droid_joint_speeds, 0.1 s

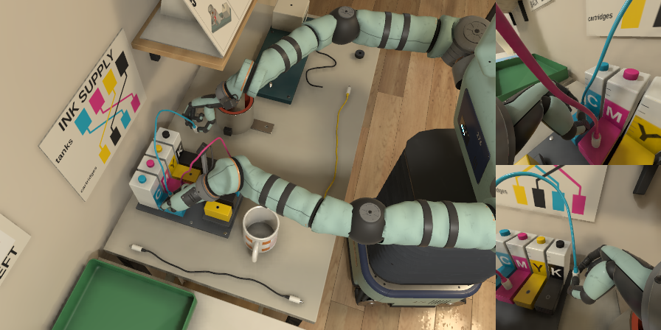R joints 101 38 -75 59 73 -55 111, 793 -68 900, 28 53 -80, 88 -47 0, 2, tips 14 29 91, 15 50 92, 6 37 56. L joints 99 23 -72 33 60 -56 126, 844 101 860, 49 -41 -77, -65 -76 -1, 3, tips 14 -27 91, 15 -48 92, 6 -37 56. Torso joints 130. Base. Camera 652 519 1739, 1 -50 -87, -100 -1 0

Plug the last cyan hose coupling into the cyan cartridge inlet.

[0.00, 0.00, 0.00, 0.00, 0.00, 0.00, 0.00, 1.00, 0.000, 0.000, 0.000, 0.000, 0.000, 0.000, 0.000, 0.000, 0.000, 0.00, 0.00, 0.00, 0.00, 0.00, 0.00, 0.00, 1.00, 0.000, 0.000, 0.000, 0.000, 0.000, 0.000, 0.000, 0.000, 0.000, 0.000, 0.000, 0.000, 0.00]
